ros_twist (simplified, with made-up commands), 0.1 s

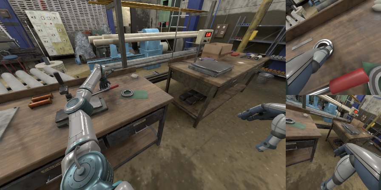R 472 -51 241, -10 21 -97, 90 43 0, 93, tips 15 -10 122, 21 103 119, 4 105 123, -13 105 119, -28 101 98. L 413 766 34, 15 -36 -92, -11 -93 35, 26, tips 56 -104 74, 27 -140 92, 4 -149 97, -17 -141 93, -40 -120 81. Camera 112 61 500, 57 57 -59, 70 -71 0

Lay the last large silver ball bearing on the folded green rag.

right_twist: {linear: {x: 0.000, y: 0.000, z: 0.000}, angular: {x: 0.00, y: 0.00, z: 0.00}}
right_gripper: {position: 0.093}
right_thumb: {thumb_x: 0.000, thumb_y: 0.000, thumb_z: 0.000}
right_index: {index_x: 0.000, index_y: 0.000, index_z: 0.000}
right_middle: {middle_x: 0.000, middle_y: 0.000, middle_z: 0.000}
right_ring: {ring_x: 0.000, ring_y: 0.000, ring_z: 0.000}
right_little: {little_x: 0.000, little_y: 0.000, little_z: 0.000}
left_twist: {linear: {x: -0.081, y: -0.013, z: 0.015}, angular: {x: -0.21, y: 0.03, z: 0.18}}
left_gripper: {position: 0.026}
left_thumb: {thumb_x: 0.000, thumb_y: 0.000, thumb_z: 0.000}
left_index: {index_x: 0.000, index_y: 0.000, index_z: 0.000}
left_middle: {middle_x: 0.000, middle_y: 0.000, middle_z: 0.000}
left_ring: {ring_x: 0.000, ring_y: 0.000, ring_z: 0.000}
left_little: {little_x: 0.000, little_y: 0.000, little_z: 0.000}
